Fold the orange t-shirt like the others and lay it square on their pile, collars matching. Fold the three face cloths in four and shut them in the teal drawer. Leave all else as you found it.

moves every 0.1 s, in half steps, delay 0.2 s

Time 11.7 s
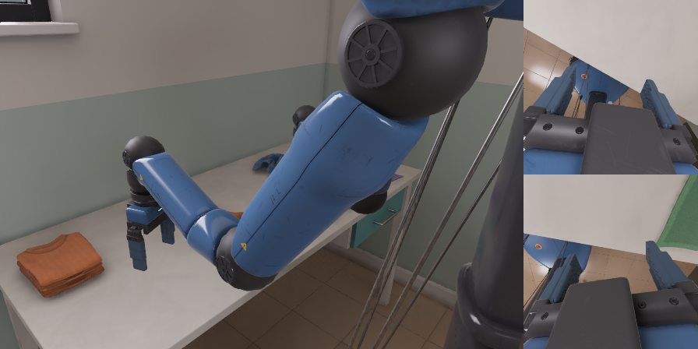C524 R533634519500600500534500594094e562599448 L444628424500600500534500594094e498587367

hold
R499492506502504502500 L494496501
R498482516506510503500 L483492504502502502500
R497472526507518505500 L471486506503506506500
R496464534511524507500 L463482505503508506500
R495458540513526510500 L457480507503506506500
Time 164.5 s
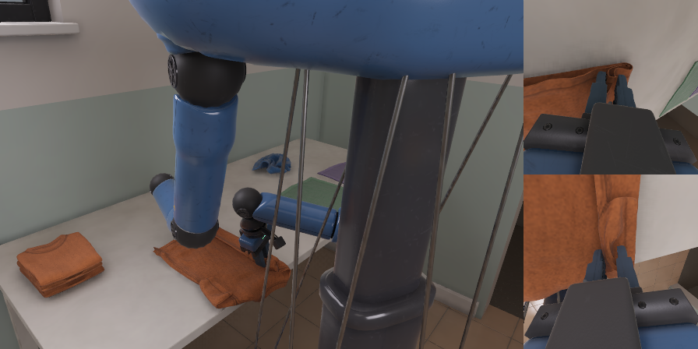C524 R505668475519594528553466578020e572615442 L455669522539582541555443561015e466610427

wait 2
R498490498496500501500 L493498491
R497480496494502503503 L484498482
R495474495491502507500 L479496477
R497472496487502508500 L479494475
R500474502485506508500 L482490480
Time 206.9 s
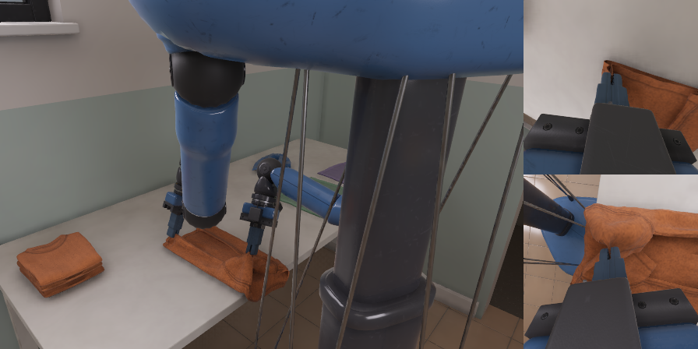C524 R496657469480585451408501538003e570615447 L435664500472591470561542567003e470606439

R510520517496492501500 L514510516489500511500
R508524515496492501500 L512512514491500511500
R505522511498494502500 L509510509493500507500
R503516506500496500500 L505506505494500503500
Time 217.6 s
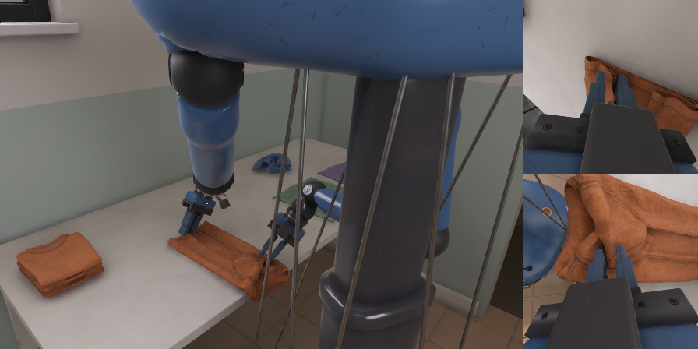C524 R505666474442578478422454543018e591614427 L443668509461582458556557560018e474594458

R531484496500500496500 L519486523505502495500
R520478502503502490500 L510482513509508489500
R511474507504506486500 L501476504512512487500
R507468509504506484500 L500468502514514486500
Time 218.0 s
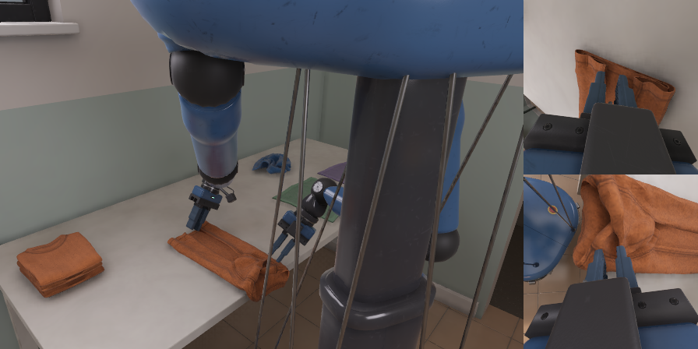C524 R512663473444580478421456543018e593613422 L448666514462584461558554560018e475589463

R508462513506506483500 L500462502514514484500
R510460515506506485500 L498456502514512486500
R508466513503504488500 L498462502509510489500
R505474509501502492500 L498472502507508493500
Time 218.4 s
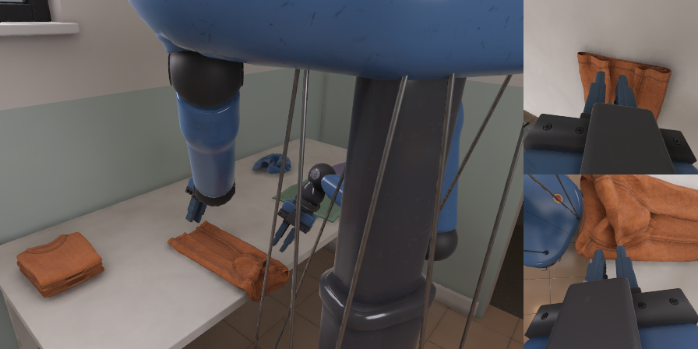C524 R514655476453587484418464545018e593613424 L447658515469591474570541559018e475598452

R501486506500502496500 L498484500
R500496502 L500496498500500498500
L500500500
L500500500500500500500
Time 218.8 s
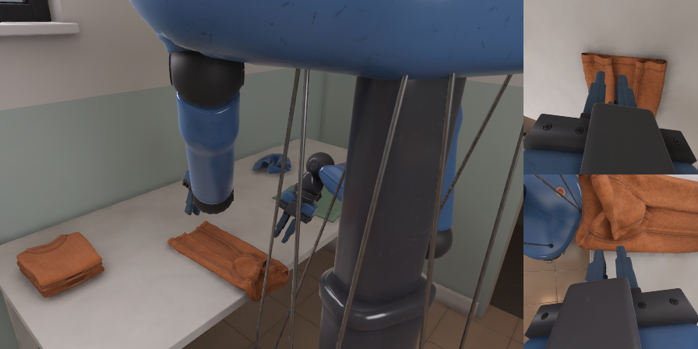C524 R515651477457589486418467547018e592613426 L447653515473594479575534557018e474601448

L500500500 B500499501
B499497508
B499492522
B498487538
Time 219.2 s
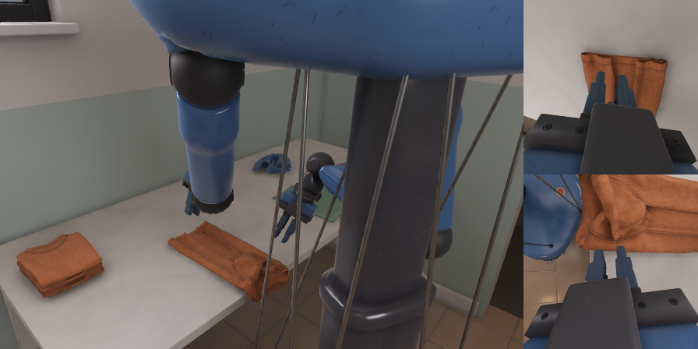C524 R515651477457589486418467546018e592613426 L447653515473594479574534557018e474601448

B498483551
B498480560
B498477566
B498477569
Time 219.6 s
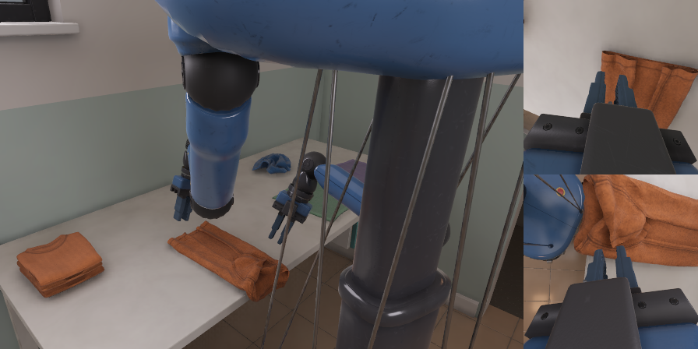C524 R512651476459589481412467535018e594613433 L439653504476594476566534566018e474601442

B498478567
B498480560
B498483551
B499488539
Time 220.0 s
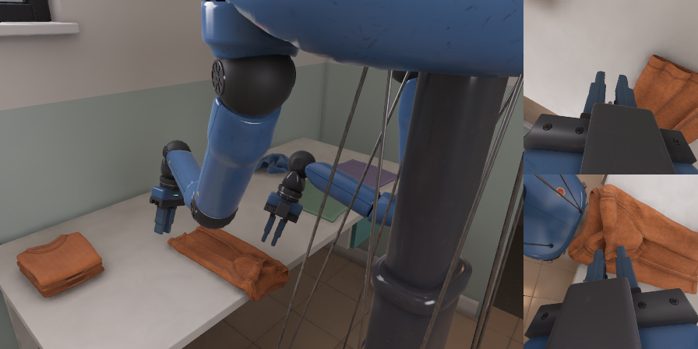C524 R507651472464589472407467516018e596613448 L430653485481594471551534579018e476601431

B499493524
hold
hold
hold
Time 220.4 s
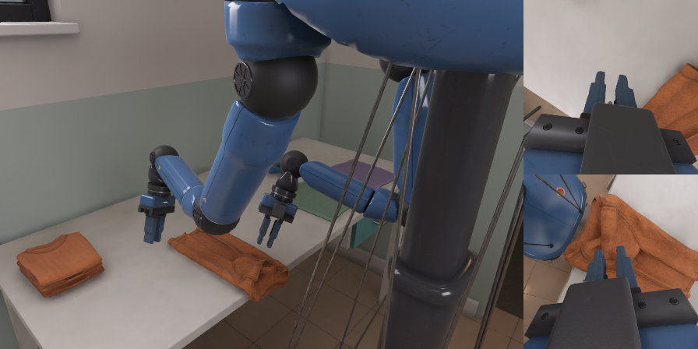C524 R504651470467589469406467507018e595613456 L426653474484594469543534584018e479601425

hold
hold
R500500502 L502500502500502500500
R493502509500502498500 L501500504500508498500
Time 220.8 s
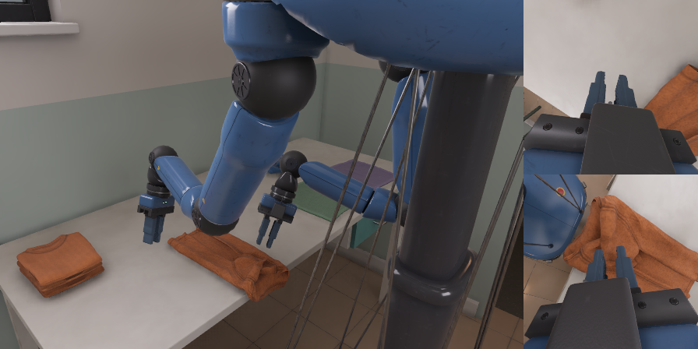C524 R504651470467589469406467507018e595613456 L426653474484594470543534584018e479601425

R484502516502506496503 L501502506500516496503
R475504525503510494500 L502504512501524494500
R470508533503512492500 L502506516501530494500
R466508534503512492500 L504506519503532494500
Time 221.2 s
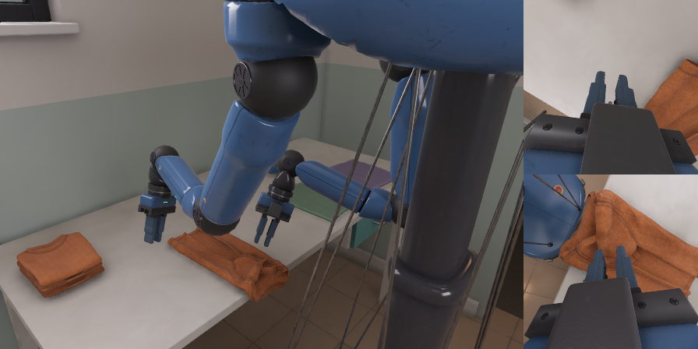C524 R502651472468590471405469509020e593614457 L427654476484594471551533579018e479601425

R466506534505514493500 L504506519503532492500
R468506534505514493500 L504504517501532492500
R468506534503512490500 L504504517501534494500
R468506534503512490503 L506506517501534492503
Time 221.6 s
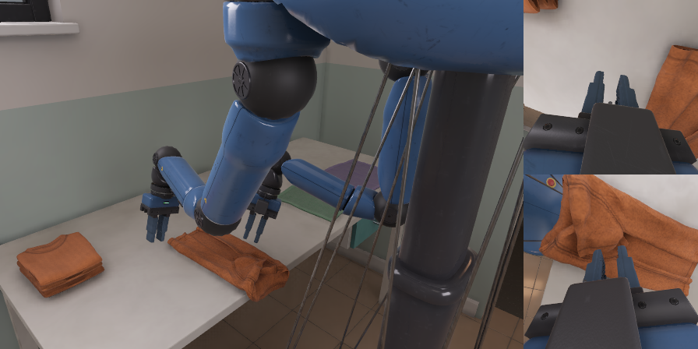C524 R494653480470593476405474518021e584615461 L427655480483596476571529565021e480601425

R468506534505512493500 L504506519503532492500
R468506534505512493500 L502504518503532494500
R468506534505514493500 L504504517501532492505
R468506534503514492500 L506506517501532492500
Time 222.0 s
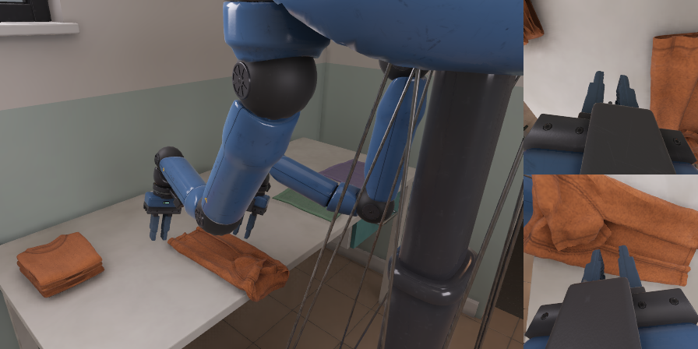C524 R487655488475595481406480527024e574615466 L428656484482597482586524545021e480601426

R468506534503512492503 L506504517503532494500
R468506534505512493500 L506506517503534492500
R469506534505512493500 L504506517501534492500
R468506534505512493500 L504504517501532494500
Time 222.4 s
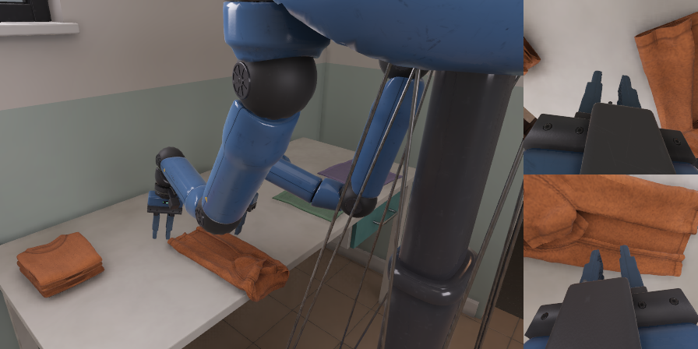C524 R480656496479597486408486535027e564614470 L430657488484598488596519521026e480601426

R468506534503514492500 L506504517503532492503
R468506532503514492500 L506504517503532492500
R468506534505512493503 L504504517501532494504
R468506534505512493500 L506504519501532494500
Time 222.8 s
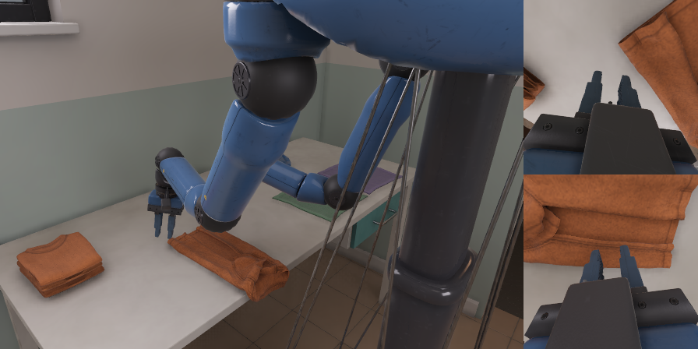C524 R472658504484598490411490544027e554612475 L431659491487599493599513496026e480600427

R469506534505512493504 L506504519501532492500
R469504534503512492500 L506506517501534492500
R468504534503514492500 L506506515503534492500
R468506532505514493500 L506504515503532492500
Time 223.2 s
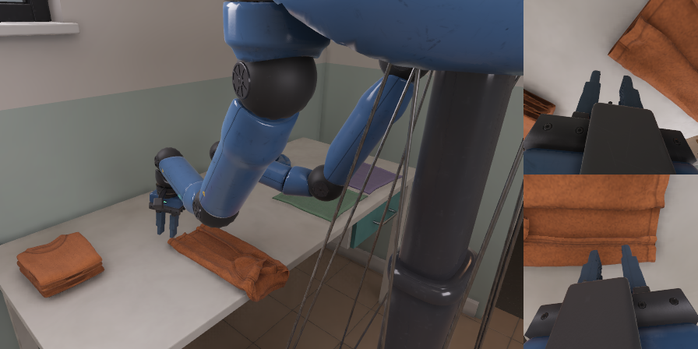C524 R465660511490599495415494552031e545607480 L432660495491600496596507471030e478599429

R468506532505512493503 L504504517501532494504
R468506532503512492500 L506504517501532492500
R470504533503512492500 L506504515503530492500
R477504525503510494500 L504504513503524494500
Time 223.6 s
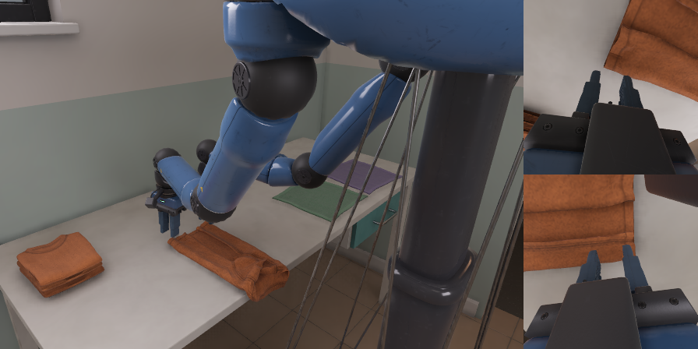C524 R458661519496600498420498561034e534601485 L433661499496600498585503448030e477597431

R484502518502506496500 L503502508500518496500
R493500509 L501498504
L502498500
R500498498502500500500
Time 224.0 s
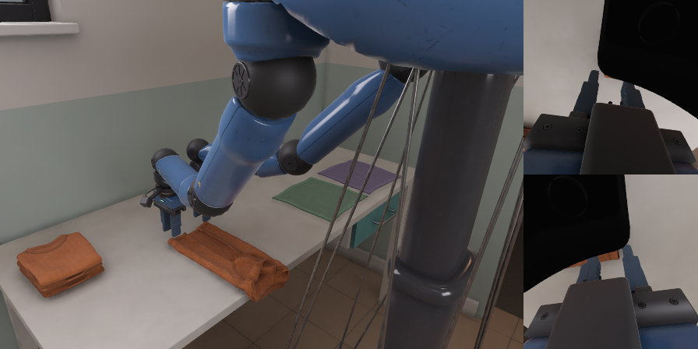C524 R453662524500600499424500565034e525594490 L434662502500600500575500434034e475594434

hold
hold
hold
hold
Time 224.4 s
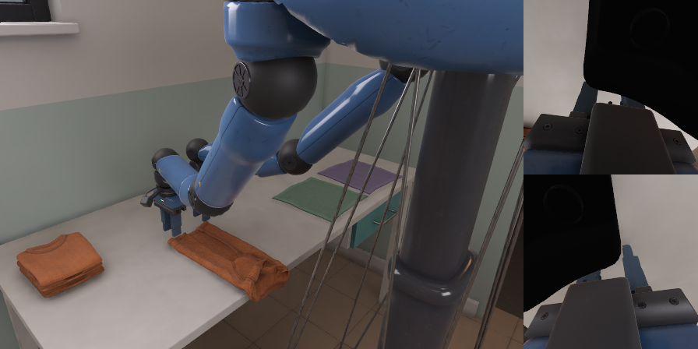C524 R453662524500600500424500565034e525593489 L434662501500600500575500434034e475594434

hold
hold
L498500500
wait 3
R500498500 L502498498
Re500508500 Le502512498
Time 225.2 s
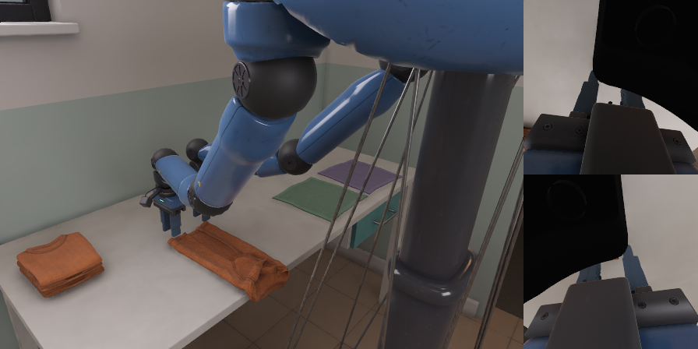C524 R453662524500600500424500565034e525593489 L434662502500600500575500434034e475594434

Re502520500 L500498500e502520498
R500498500e502528500 L500498500e500528498
Re502532500 Le500532498
Re502536500 Le500536498
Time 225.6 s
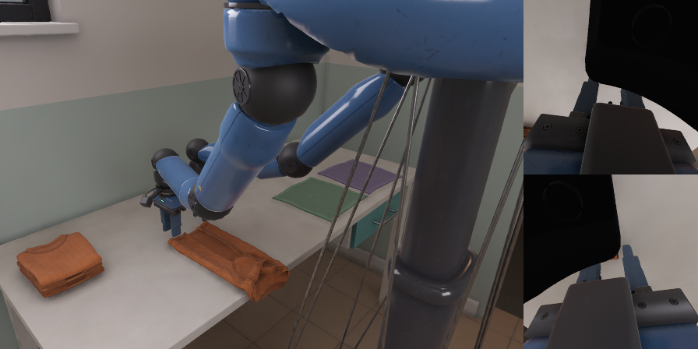C524 R453662524500600500424500565034e525596489 L434662501500600500575500434034e475597433

Re500536500 Le500536500
Re500534500 Le500534502
Re498532502 Le500532502
R500500500e498526502 L500500500e500526502
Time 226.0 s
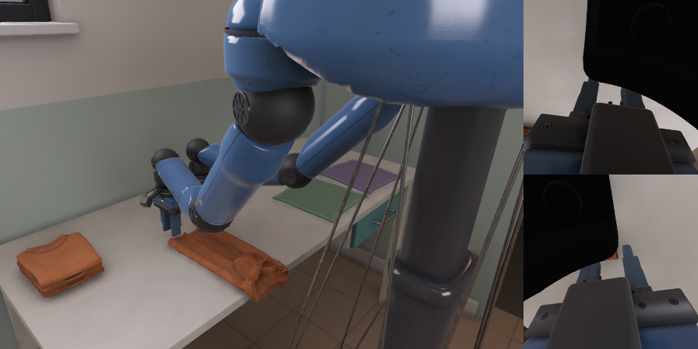C524 R453662524500600500424500565034e525603489 L434662501500600500575500434034e476604433

Re498518502 Le500520502
R500502500 L500500500
R500500498
hold
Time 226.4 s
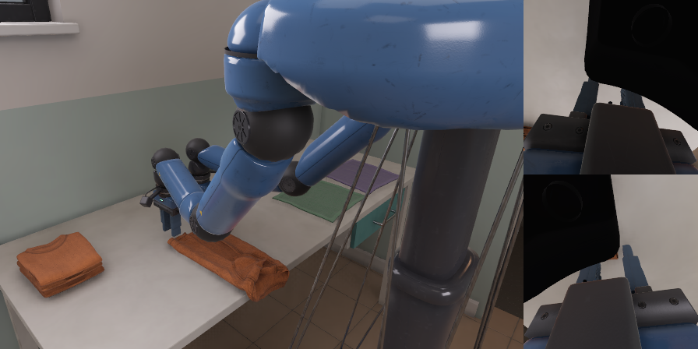C524 R453662524500600500424500565034e525609489 L434662501500600500575500434034e475610433

hold
hold
R502508502496500498500 L502508500496500498500
R506518503493500493500 L504516502495500493500
R505526505491500491500 L505524505491500491500
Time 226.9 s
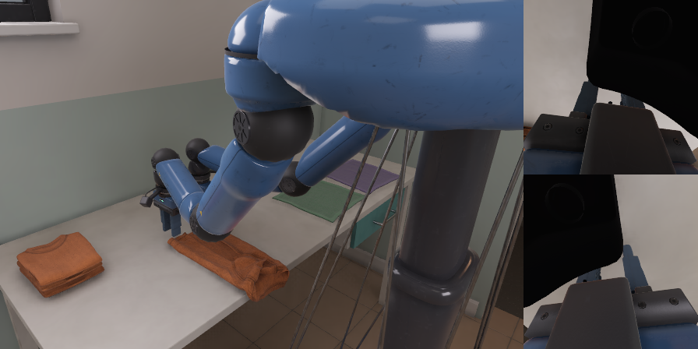C524 R453662524500600500424500565034e525609489 L434662501500600500575500434034e475610433

R505530505489500489500 L507530505489500489500
R505524505491500489500 L508524503491500489500
R506516503495500493500 L504516500495500493500
R504506500496500498500 L502506500498500498500
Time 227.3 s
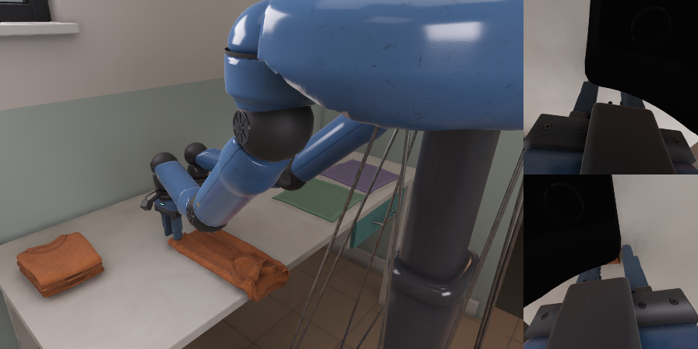C524 R454667525507600493425510565034e522605493 L435667502507600493575491435034e473606438

R502500500
R500498500
hold
hold
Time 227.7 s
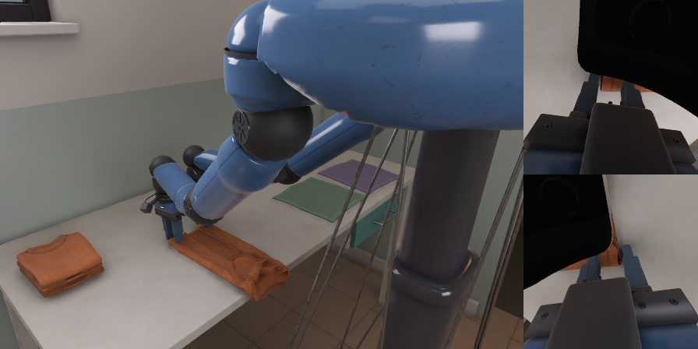C524 R455669526510599490425514565034e520603494 L436669502510599491575486435034e471603440

R500502500 L500504500
R500504498 L498506502
R502506498 L500504500
R502506498 L500504500
